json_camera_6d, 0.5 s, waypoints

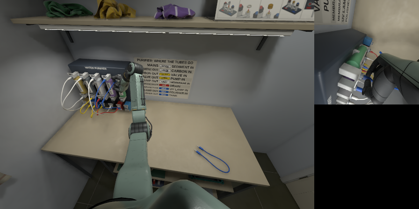R -315 -158 779, -91 -21 35, 5 79 62, 0, tips 20 44 126, 24 68 130, 8 54 76, -14 52 68. Base. Head -54 43. Camera 756, 0 -73 -68
{"arm": {"position": [-0.315, -0.158, 0.779], "rotation": [0.405, -0.582, 0.705, 0.054, 0.785, 0.617], "gripper": 0.000, "thumb": [0.020, 0.044, 0.126], "index": [0.024, 0.068, 0.130], "middle": [0.008, 0.054, 0.076], "ring": [-0.014, 0.052, 0.068]}, "base": [0.000, 0.000, 0.000], "head": [-0.944, 0.749]}

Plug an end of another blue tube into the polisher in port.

{"arm": {"position": [-0.312, -0.176, 0.785], "rotation": [0.407, -0.587, 0.699, 0.054, 0.780, 0.623], "gripper": 0.000, "thumb": [0.026, 0.067, 0.113], "index": [0.031, 0.043, 0.113], "middle": [0.008, 0.053, 0.077], "ring": [-0.014, 0.052, 0.068]}, "base": [0.000, 0.000, 0.000], "head": [-0.944, 0.749]}
